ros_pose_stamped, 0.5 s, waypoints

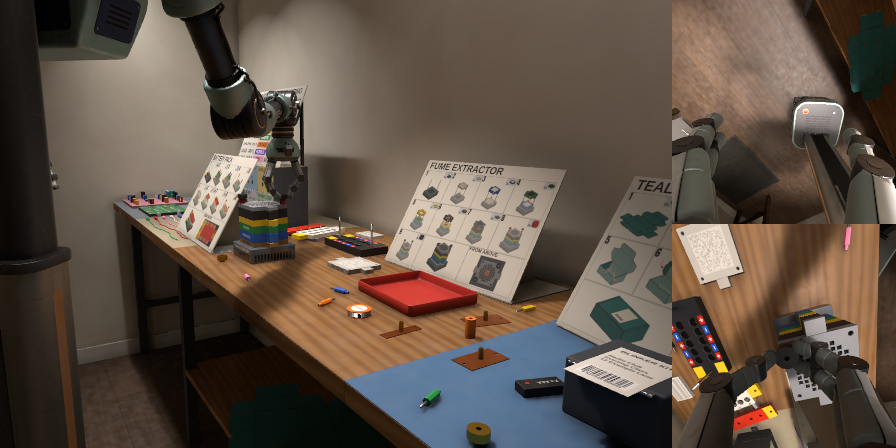R 573 -286 180, 0 0 -100, -47 88 0, 16, tips 0 -16 145, 12 17 146, -12 17 146. L 368 309 221, 0 0 -100, 0 -100 0, 126, tips 0 75 145, 12 -74 147, -12 -74 147. Base. Camera -797 -615 350, 97 13 -18, 14 -99 0
right_pose: {position: {x: 0.5727, y: -0.2864, z: 0.1797}, orientation: {x: 0.241, y: -0.970, z: -0.001, w: 0.001}}
right_gripper: {position: 0.0161}
right_thumb: {thumb_x: 0.0000, thumb_y: -0.0159, thumb_z: 0.1450}
right_index: {index_x: 0.0115, index_y: 0.0172, index_z: 0.1460}
right_middle: {middle_x: -0.0115, middle_y: 0.0174, middle_z: 0.1465}
left_pose: {position: {x: 0.3675, y: 0.3089, z: 0.2214}, orientation: {x: 1.000, y: 0.000, z: -0.001, w: 0.001}}
left_gripper: {position: 0.1261}
left_thumb: {thumb_x: 0.0000, thumb_y: 0.0751, thumb_z: 0.1454}
left_index: {index_x: 0.0115, index_y: -0.0741, index_z: 0.1465}
left_middle: {middle_x: -0.0115, middle_y: -0.0741, middle_z: 0.1465}
base: {forward: 0.0000, left: 0.0000, turn_left: 0.000}

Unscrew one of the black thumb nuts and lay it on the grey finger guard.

right_pose: {position: {x: 0.5730, y: -0.2853, z: 0.1805}, orientation: {x: 0.471, y: -0.882, z: 0.000, w: 0.000}}
right_gripper: {position: 0.0215}
right_thumb: {thumb_x: 0.0000, thumb_y: -0.0195, thumb_z: 0.1450}
right_index: {index_x: 0.0115, index_y: 0.0204, index_z: 0.1458}
right_middle: {middle_x: -0.0115, middle_y: 0.0206, middle_z: 0.1464}
left_pose: {position: {x: 0.3672, y: 0.3087, z: 0.2215}, orientation: {x: 1.000, y: 0.000, z: -0.001, w: 0.000}}
base: {forward: 0.0000, left: 0.0002, turn_left: 0.000}
